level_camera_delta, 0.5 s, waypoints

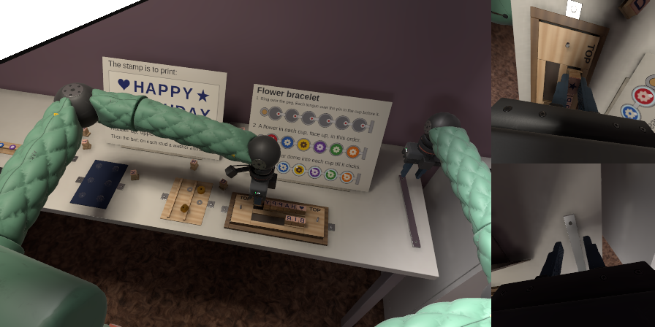R 561 857 668, 0 100 0, 99 0 -12, 36. L 63 859 567, 0 100 0, 18 0 98, 17. Camera 1724, 2 78 63, 100 -3 0

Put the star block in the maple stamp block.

R500500500 L500513501500500500483
